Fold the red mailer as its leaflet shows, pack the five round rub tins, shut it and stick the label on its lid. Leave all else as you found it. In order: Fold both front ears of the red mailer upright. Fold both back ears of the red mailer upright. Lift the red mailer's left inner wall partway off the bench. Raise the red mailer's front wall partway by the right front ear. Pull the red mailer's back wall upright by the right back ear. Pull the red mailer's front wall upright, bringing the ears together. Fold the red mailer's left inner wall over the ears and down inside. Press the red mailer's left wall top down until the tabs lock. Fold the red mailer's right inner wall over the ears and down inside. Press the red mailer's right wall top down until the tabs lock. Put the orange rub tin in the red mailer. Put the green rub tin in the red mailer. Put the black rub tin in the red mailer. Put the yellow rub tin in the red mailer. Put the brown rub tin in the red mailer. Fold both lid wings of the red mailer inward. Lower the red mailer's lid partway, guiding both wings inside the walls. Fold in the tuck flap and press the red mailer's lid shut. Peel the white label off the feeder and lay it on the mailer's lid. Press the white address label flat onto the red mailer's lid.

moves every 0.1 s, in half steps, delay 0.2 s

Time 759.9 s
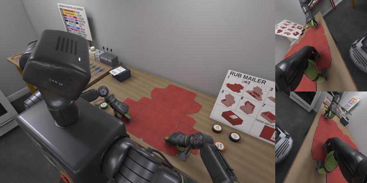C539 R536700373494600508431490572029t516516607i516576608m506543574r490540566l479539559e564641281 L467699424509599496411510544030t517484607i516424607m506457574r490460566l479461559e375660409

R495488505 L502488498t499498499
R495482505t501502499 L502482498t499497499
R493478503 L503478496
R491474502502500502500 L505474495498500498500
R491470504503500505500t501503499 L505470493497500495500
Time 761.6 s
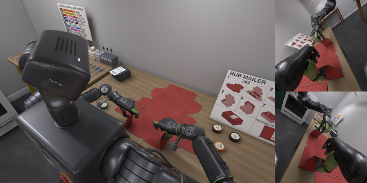C539 R518682386474593527436463567025t516520606i516576608m506543574r490540566l479539559e563645285 L485682411533593484417537541026t516480606i516424607m506457574r490460566l479461559e382665407

R480536510512500510500 L515536484495500485500
R487534506509500508500t500499500 L510532492496500489500
R493526503 L505524495
R496518501 L503518496
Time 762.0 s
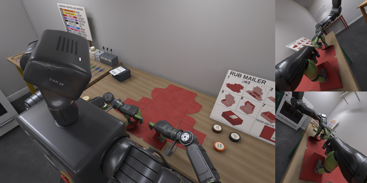C539 R512690390465586537440449562028t516517607i516576608m506543574r490540566l479539559e557654286 L491689407545586478423551538029t516484607i516424607m506457574r490460566l479461559e384671399

R496510501 L500510498
Lt500500499
Rt501500500
R500502500 L500500500
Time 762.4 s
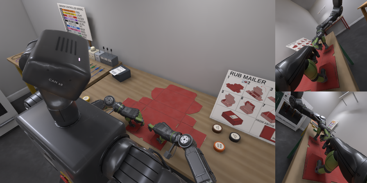C539 R511693391464585538441447561028t516517607i516576608m506543574r490540566l479539559e554657286 L492693406547585477424552538029t516484607i516424607m506457574r490460566l479461559e385672397

R506472501494500497500 L499470506503500507500t500500499
R514438503490500490500t501500500 L497436516506500513500e507482538
R528418505486500487500 L497418528509500518500t500500499
R540420505483502485500 L492422541510498520500t500501500
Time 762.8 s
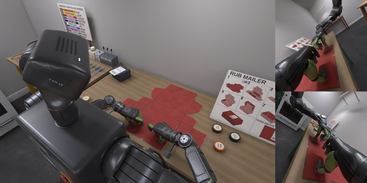C539 R511693391465586537440449562028t516517607i516576608m506543574r490540566l479539559e556655287 L492692406546586477423551538028t516483607i516424607m506457574r490460566l479461559e385671399

R565442510483504485500 L488444567510496522500t500501500
R589466513484506485500t499500500 L483468590509494520500
R603486513484506487500 L481488604507494518500
R607496514486506487500 L480498606507494518500
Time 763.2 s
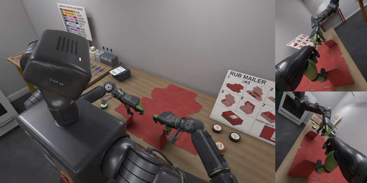C539 R521677392476594526436465568028t517517607i516576608m506543574r490540566l479539559e565644292 L490676417532594485415535540028t516483606i516424607m506457574r490460566l479461559e389664412

R607504518486506489500 L484504607509494518500
R602510521488508490500e509484538 L489510604509494516500
R592520531490508490500e505488548 L502522600508492512500
R580532541492508490500 L514532590506490509500
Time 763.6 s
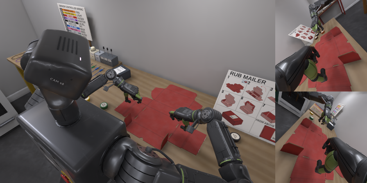C539 R545676396485598516437478574028t516517607i516576608m506543574r490540566l479539559e568640297 L486676440519598491410521537028t516483607i516424607m506457574r490460566l479461559e393656422

R564540549493508493500 L527542576505490507500
R553546553495510495500 L534546569503492505500
R545550555497510495500 L539550562503492505500
R539548554499508496500 L538548556504492503500
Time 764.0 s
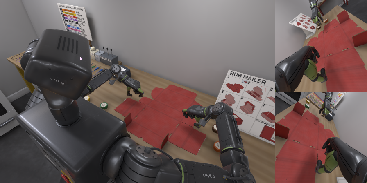C539 R563683404491599510440487579028t516517607i516576608m506543574r490540566l479539559e567639309 L488682460512599495406513532028t516483607i516424607m506457574r490460566l479461559e403651427

R522530533 L525532531504494503500
R506508511
hold
hold
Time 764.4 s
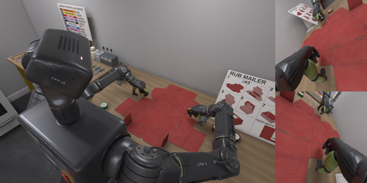C539 R571692414493599508444489582028t516517607i516576608m506543574r490540566l479539559e563640323 L495692471510599496405511528028t516483607i516424607m506457574r490460566l479461559e417648429

hold
hold
R500500500 L502498500
R500500500 L502498500
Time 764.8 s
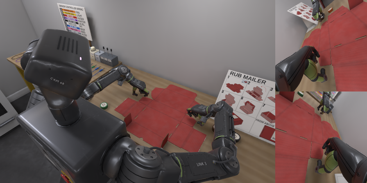C539 R571692415494599509444489582028t516517607i516576608m506543574r490540566l479539559e563640323 L495692471509600497404510527028t516483607i516424607m506457574r490460566l479461559e416649429

L500498500
R498496500
hold
hold
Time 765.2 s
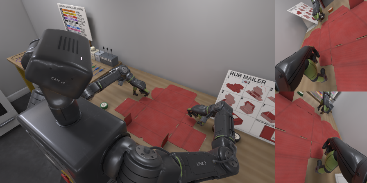C539 R571693415494599509444489582028t516517607i516576608m506543574r490540566l479539559e563641323 L496692471509600497404510527028t516483607i516424607m506457574r490460566l479461559e417648429

R498516500500502500500 L502516498
R498534502 L506534499
R498536502 L506536499
R498524502 L505524497
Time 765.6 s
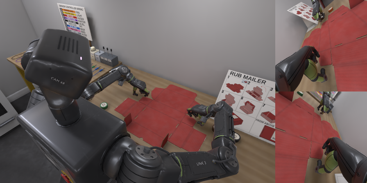C539 R571694415494599509445489583028t516517607i516576608m506543574r490540566l479539559e563641323 L496694471510600497404510527028t516483607i516424607m506457574r490460566l479461559e418648428

R491510504 L505512493
R484502507 L510504488
R482502511 L513504484
R486502510t501500500 L513504486t501500500
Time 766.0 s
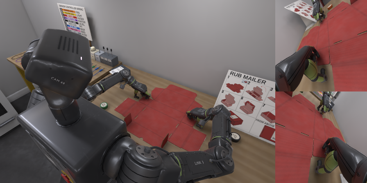C539 R571700416494599509445489583028t516517607i516576608m506543574r490540566l479539559e561643325 L498699471509600497404510527028t516483606i516424607m506457574r490460566l479461559e420649427

R489502506 L508504489
hold
R494494501t501501500 L503496494498502498500t501499500
R494488501 L501490494
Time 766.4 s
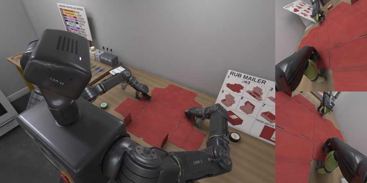C539 R569700418495599509445490583029t515516607i516576608m506543574r490540566l479539559e560643327 L500699469509600498404509527029t516483607i516424607m506457574r490460566l479461559e421650427

R496480501t502502499 L503482494
R494476501 L501478494
R492472501502500500500 L503472493t501498499
R489468502504500503500 L506468491499500496500
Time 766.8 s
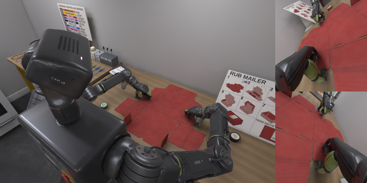C539 R569698418494599508445490583029t516516607i516576608m506543574r490540566l479539559e561643326 L500698469509600497404510528029t516484607i516424607m506457574r490460566l479461559e421649427

R486462508507500505500e509488498 L512462488498500491500t501498498
R481458513509500506500 L517460485496500489500
R472456517509500506500 L524458478496500489500t501497498
R465458522511500508500t501502499 L530460471496500487500
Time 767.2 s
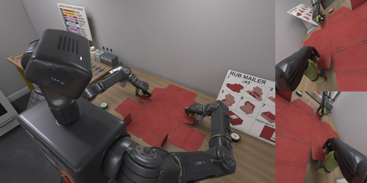C539 R568692418493599511445487582028t516517607i516576608m506543574r490540566l479539559e562641324 L501692469512599497405513528029t516484607i516424607m506457574r490460566l479461559e420649428

R458464529514500511500 L539466465495500483500t501498499
R451476532516500511500 L546476462493500482500
R447490535518500512500 L550490459491500480500
R447504535520500514500 L550506459492500478500t501502500
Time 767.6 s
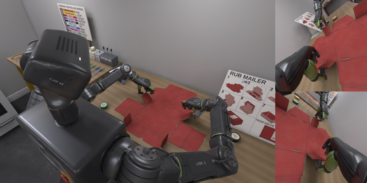C539 R563684422489598517446479581027t517518606i516576608m506543574r490540566l479539559e563641324 L506683465520598495406521527026t516481606i516424607m506457574r490460566l479461559e420650427

R451522532520500514500t500498501 L545524464492500476500t501503501
R458536529518500513500t499496501 L538536468492500478500t501506501
R463532524520500514500 L532532471494500477500t500503501
R469532513518500512500t499498500 L521532475495500481500
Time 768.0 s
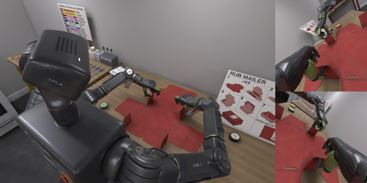C539 R551683430479593531449462577026t517519606i516576608m506543574r490540566l479539559e558647326 L518682457536593490411537526026t517481606i516424607m506457574r490460566l479461559e423655423

R479534506513500506500 L512534482497500485500t499502500
R487532506509500504500 L508530489498500489500
R491526504506500503500 L505526495499498494500
R494520501t500499500 L503520496
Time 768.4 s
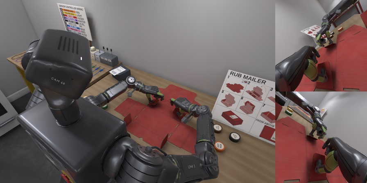C539 R545690435472586542452449572028t516517606i516576608m506543574r490540566l479539559e552654327 L524689452548586486417550524029t517483607i516424607m506457574r490460566l479461559e426660417

hold
R498508500
Rt501499500 Lt500500499
Rt501499500
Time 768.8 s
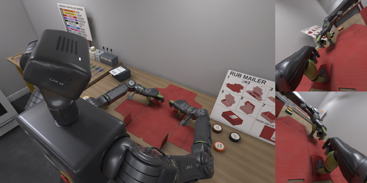C539 R544693435471585544453447571028t515517606i516576608m506543574r490540566l479539559e549656329 L525693451551585486418552524029t516484607i516424607m506457574r490460566l479461559e428661415

R498502498500500500500 L498504498498502500500
R496476489491500494500 L493474497501504506500
R492446478482500488500e546464474 L483442493504504513500t500501500
R482436464477500483500t501500500 L471418491505504517500
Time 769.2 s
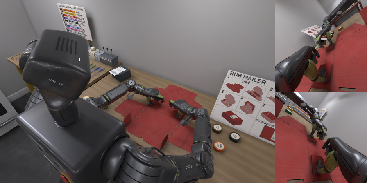C539 R544693436472585544452448571028t516517607i516576608m506543574r490540566l479539559e549656329 L524693451550586486418552524028t516483606i516424607m506457574r490460566l479461559e428660416

R471452450475502479500 L457420492507506520500e465472536
R463482438474502475500t500501500 L435438502507508520500t501500500e455472536
R458506433474502475500 L412464512507508518500e444478528
R456520431474502475500 L399486516505508517500
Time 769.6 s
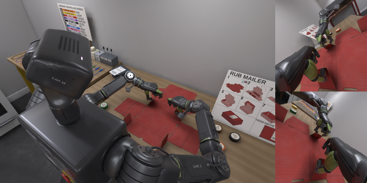C539 R542685430480593531448463577028t516517607i516576608m506543574r490540566l479539559e559647322 L520681450540591487413542527028t516483607i516424607m506457574r490460566l479461559e421657421

R458524433476502475500 L393496519505508515500
R465538447481500482500 L391500518503508515500t499500500
R476550465488500490500 L393500519505508515500
R489552482493500495500 L395502519505508515500
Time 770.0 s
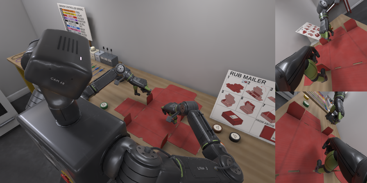C539 R533687413502599511445492583028t516517607i516576608m506543574r490540566l479539559e564643315 L498675454525596491410527535028t517483607i516424607m506457574r490460566l479461559e407654425

R495544493 L397508517505508515500
R498536498 L410526514504508513500
R500526500 L427548511502506511500
R500516498 L454570506501504506500
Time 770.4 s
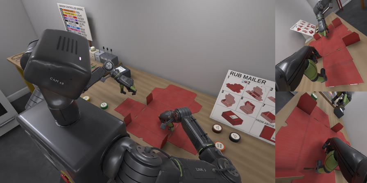C539 R530698408507600505445500583028t516517607i516576608m506543574r490540566l479539559e562646314 L474676458515599494410516541028t516483607i516424607m506457574r490460566l479461559e392650426

L481576503502502502500
Ri500502501 L496552501
Ri499502502 L500518500
R501516496t500499500
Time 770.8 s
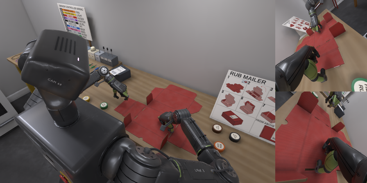C539 R530700408507600506445499583027t516518606i516575606m506543574r490540566l479539559e562647314 L463690460510599495411511544028t516483607i516424607m506457574r490460566l479461559e387652423

hold
Ri499503502 L500502500
L500518500
Ri499504503 L500534500
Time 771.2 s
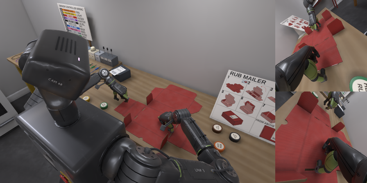C539 R530700408507600506444499583027t516517606i516575606m506543574r490540566l479539559e562647314 L463692460510599495411511544028t516483607i516424607m506457574r490460566l479461559e387653422

L500536498
L500528498
Ri499505503 L509514494
L516508489
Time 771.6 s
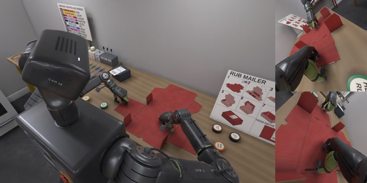C539 R530700408507600506444499583027t516517606i516575607m506543574r490540566l479539559e562647314 L463698460510599495411511544028t516483607i516424607m506457574r490460566l479461559e388654421

L519508485
Ri499506503 L517508487
Lt501499500
hold
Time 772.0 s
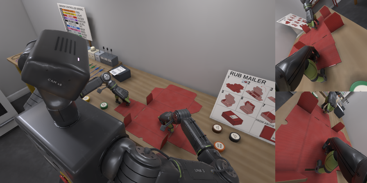C539 R530700408507600506444499583027t516517606i516575607m506543574r490540566l479539559e562647314 L466699458509599496411510544028t515483607i516424607m506457574r490460566l479461559e389655421

Ri499507503
hold
Ri499507504 L505506495
Ri499508504 L505498493t502499499
L507488493
Ri498508504 L507480493495500495500
Ri498509504 L508472491494500489500t502498499
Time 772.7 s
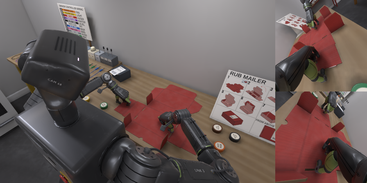C539 R530700408507600506445499583027t516517606i516575607m506543574r490540566l479539559e562647314 L466699458509600496411510544029t515483607i516424607m506457574r490460566l479461559e389655421

L510464490491500482500
L512458488490500480500
L519456483490500480500t502497498
Ri498510504 L524456480491500482500
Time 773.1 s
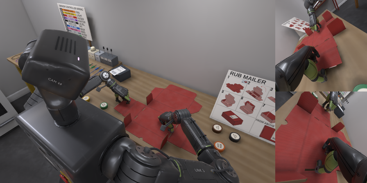C539 R530700409507600506444499583027t516517606i516575607m506543574r490540566l479539559e562647314 L466695458514599493411516544029t516484607i516424607m506457574r490460566l479461559e388655421

L529462477492500486500t501497498
L529472475494500491500t501497499
L522484482495500493500
Ri498511504 L510498490
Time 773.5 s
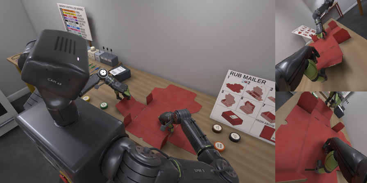C539 R530700408507600506444499583027t516517606i516575607m506543574r490540566l479539559e562647314 L469685455527595488414530542028t516483606i516424607m506457574r490460566l479461559e388655420

Rt501499501 L491518504497500495500t501501500
L475534516495500493500
L470546521493500493500
L474552520494502491500t501502500
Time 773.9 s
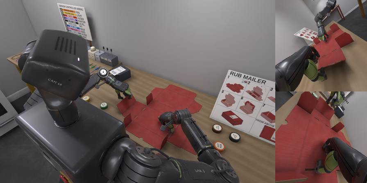C539 R530700408507600507444498583027t516517606i516576607m506543574r490540566l479539559e562647314 L472682453531594486416534542025t516480605i516424607m506457574r490460566l479461559e388656420

L484548511496502491500
L493540503496500491500t501502500
Ri498510504 L505520495t499501500
Rt500499500 L514504488497500495500
